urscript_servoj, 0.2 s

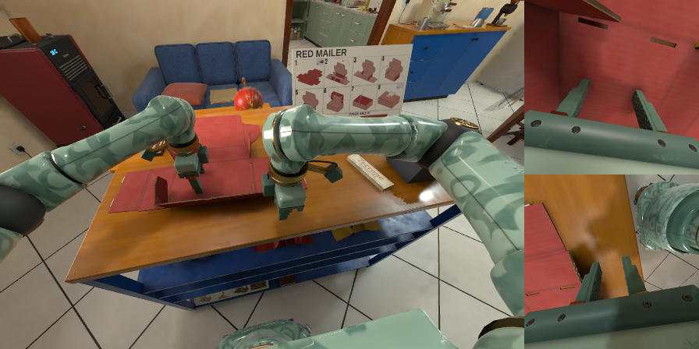R joints 90 33 -78 126 128 -124 47, 385 -100 52, 0 1 -100, -100 4 0, 32. L joints 86 24 -75 87 116 -120 9, 544 104 15, 0 -1 -100, 100 -4 0, 66. Torso joints 247. Base. Head -11 49. Camera 179 -15 419, 65 -13 -75, -19 -98 0
servoj([1.5667, 0.5705, -1.3697, 2.1995, 2.2276, -2.1590, 0.8232]) # right
rq_move(180) # right
servoj([1.4960, 0.4120, -1.3023, 1.5209, 2.0287, -2.1026, 0.1619]) # left
rq_move(101) # left
set_torso([0.247])
set_base([0.000, 0.000, 0.0000])
set_head([-0.1909, 0.8498])

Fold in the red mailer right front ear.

servoj([1.5709, 0.5641, -1.3608, 2.1122, 2.2307, -2.1728, 0.7584]) # right
rq_move(115) # right
servoj([1.4669, 0.4077, -1.3007, 1.5078, 1.9979, -2.0841, 0.1388]) # left
set_torso([0.246])
set_base([0.000, 0.000, -0.0001])
